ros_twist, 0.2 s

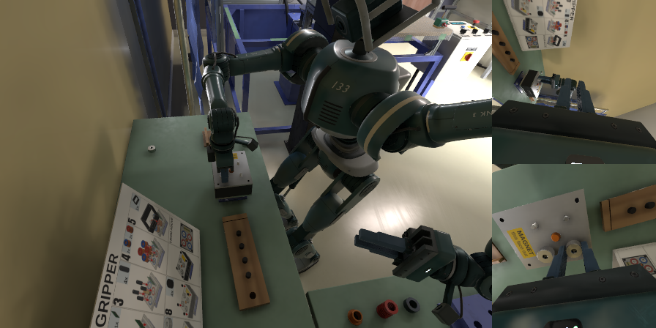R 445 20 124, -1 1 -100, 25 97 1, 28. L 314 407 302, 74 -67 0, -1 -1 100, 13. Base. Camera 620 505 728, -31 -61 -73, -91 41 4

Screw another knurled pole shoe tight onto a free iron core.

right_twist: {linear: {x: 0.000, y: 0.000, z: 0.000}, angular: {x: 0.02, y: 0.03, z: -2.06}}
right_gripper: {position: 0.000}
left_twist: {linear: {x: 0.000, y: 0.000, z: 0.000}, angular: {x: 0.00, y: 0.00, z: 0.00}}
left_gripper: {position: 0.013}
cmd_vel: {linear: {x: 0.000, y: 0.000}, angular: {z: 0.00}}
